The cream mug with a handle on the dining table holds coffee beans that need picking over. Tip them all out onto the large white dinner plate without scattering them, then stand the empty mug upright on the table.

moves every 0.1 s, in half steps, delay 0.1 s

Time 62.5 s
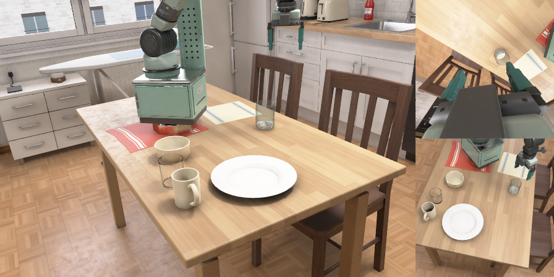C524 R564569591500600500404500528094e490485615

hold
R493502492
R485504481498502501500
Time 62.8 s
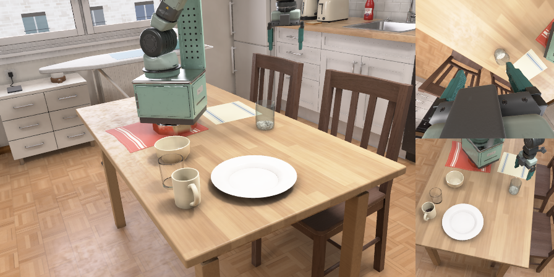C524 R564569591500600500404500528094e490485615

R468512459493506504500
R448522433488508507500
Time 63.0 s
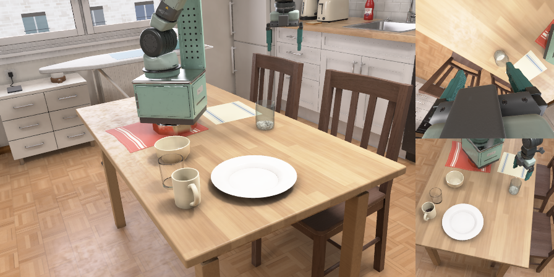C524 R562570588500600499404500529094e489485615

R431530410484512512500
R424538401482514513500
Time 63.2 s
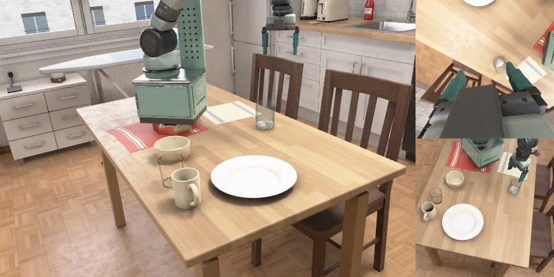C524 R556572580497600494405499532094e488484614

R423544399480516513500
R422548397480516513500
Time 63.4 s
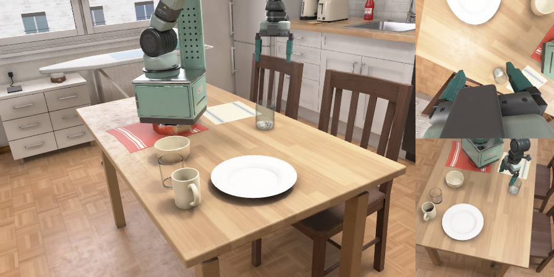C524 R548577570491599488407497538094e487484612

R422550397480516513500
R423554399479514512500
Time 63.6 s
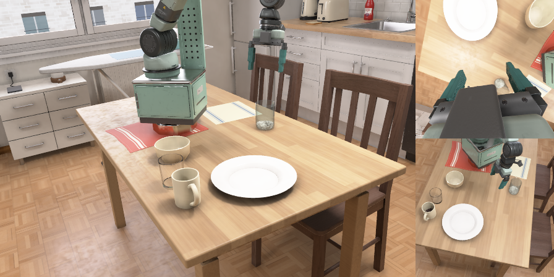C524 R540582559486597482410495543094e488485610

R423558399479514512500
R425560400480516513500
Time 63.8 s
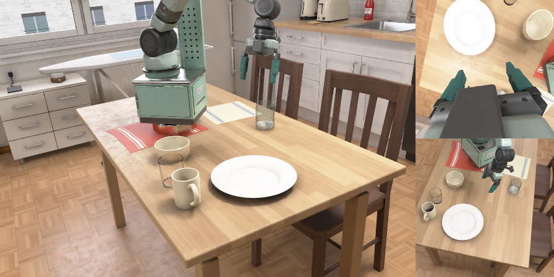C524 R532587549481595476412495548094e489487607

R425562402480516513500
R427564406478516514500
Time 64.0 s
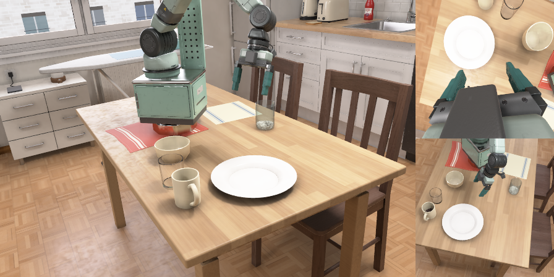C524 R524594538474592471416494554094e491491603

R427566406477516513500
R428568408477516513500
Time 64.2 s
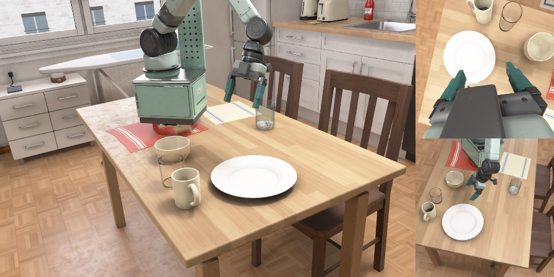C524 R516600529468588466419494559094e495495599

R428570408477518515500
R427572410473520517500
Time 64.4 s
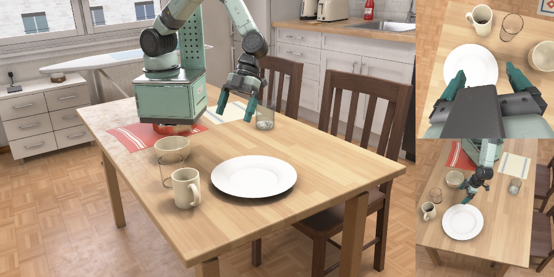C524 R508608519462584461423495564094e499501595

R432570419472518516500
R437566428474518515500
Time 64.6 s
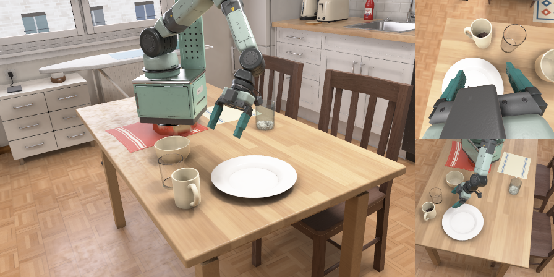C524 R501615510454577457429496570094e504511591

R450554443481514511500
R466538464490508506500
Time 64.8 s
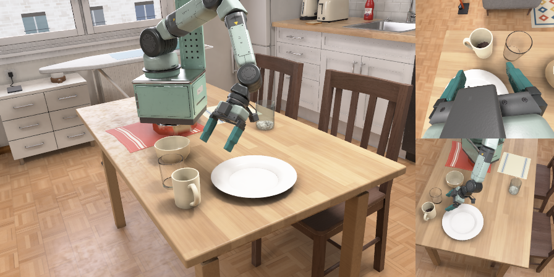C524 R494622503447571454433499575094e508521587

R483520482495502503500
hold
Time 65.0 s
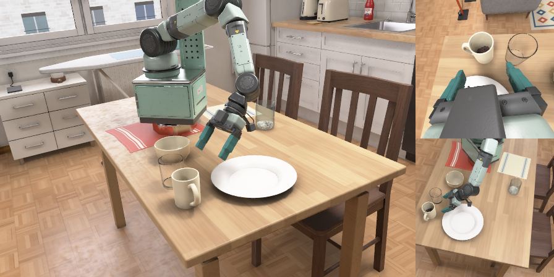C524 R491625500445569453435500576094e510527585

hold
hold
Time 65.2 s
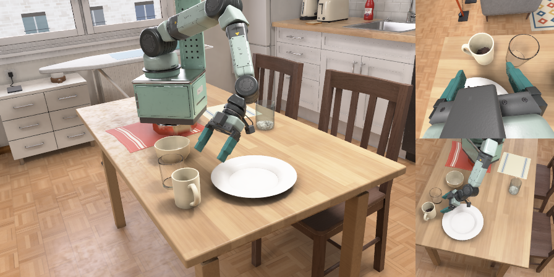C524 R490625499444568452435500576094e510529584

R499502498
R491512489
R478524478
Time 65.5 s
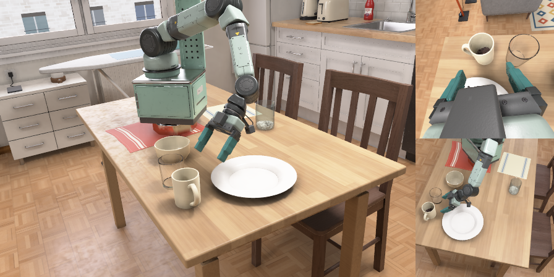C524 R490626499444568452435500576094e510529584

R462542464
R450558455
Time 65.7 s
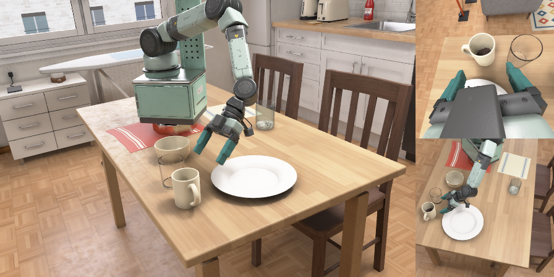C524 R489628497445568452435500576094e509531582

R449562453
R455556461
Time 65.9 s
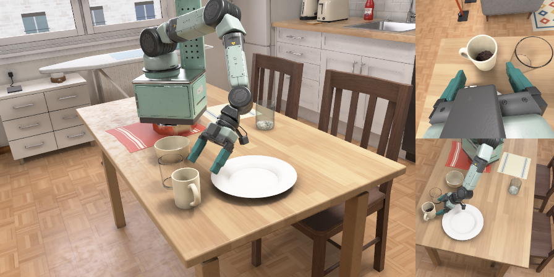C524 R483634492444568453435500576094e507536578

R464546468
R469536474
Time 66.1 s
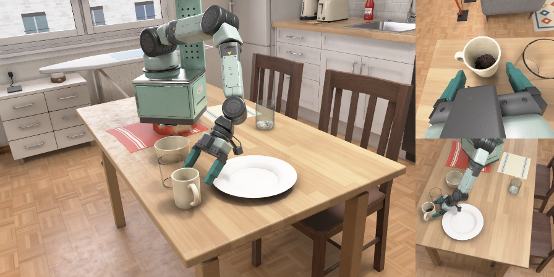C524 R479640488444568453435500576094e505542574

R478526480
R487516489
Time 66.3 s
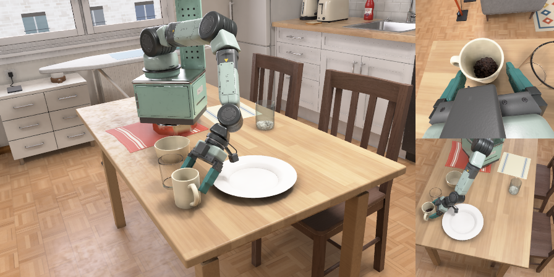C524 R475644485444568452435500576094e503546571

R494508494
hold
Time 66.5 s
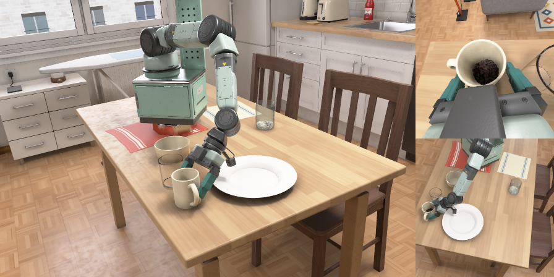C524 R474646484444568452435500576094e502548570

hold
R501498502500500500469
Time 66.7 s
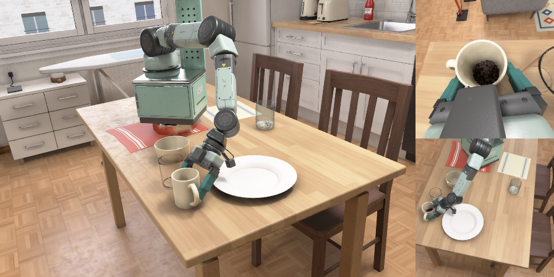C524 R473646484444568452435500576094e502549569

hold
hold
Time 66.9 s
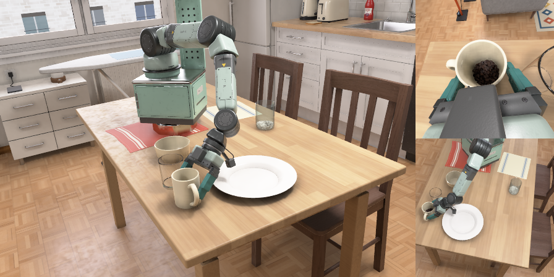C524 R473646484444568452435500576090e502548570

hold
hold
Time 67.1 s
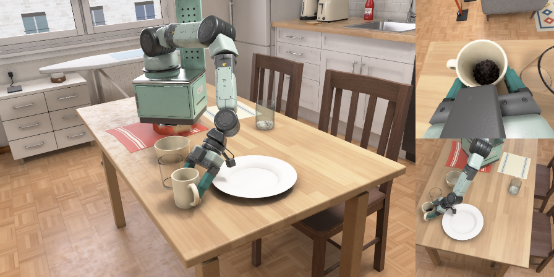C524 R473646484445568452435500576076e502548570

hold
hold
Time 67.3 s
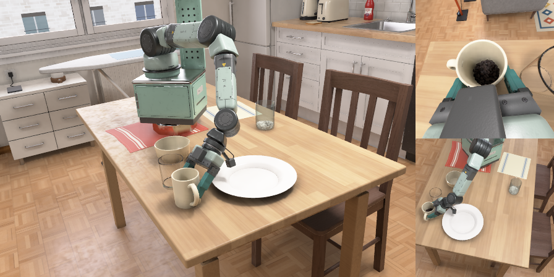C524 R473646484445568452435500576076e502548570

hold
R503488501
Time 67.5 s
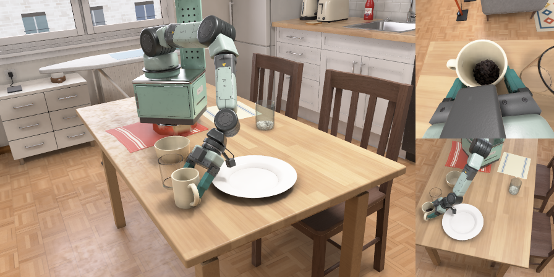C524 R473646484445568452435500576076e502548570

R508476502
R526456506
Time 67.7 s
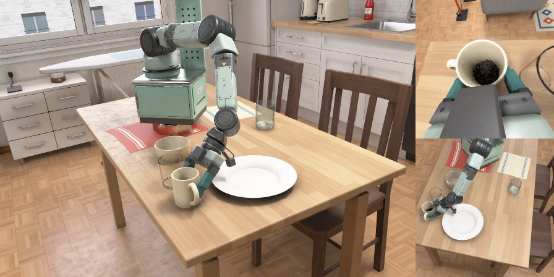C524 R474645484445568452435500576076e502548570

R550444516499502498500e505452518
R577442523500506491500e506448519
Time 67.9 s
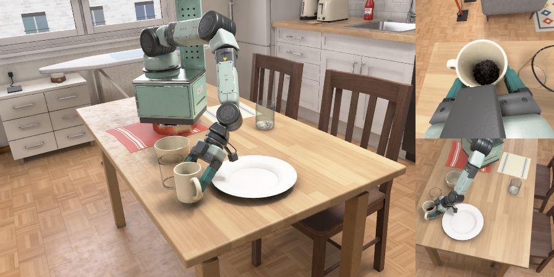C524 R477640485445568452435500576076e503545571

R595452530502510483500
R605466533503512473500
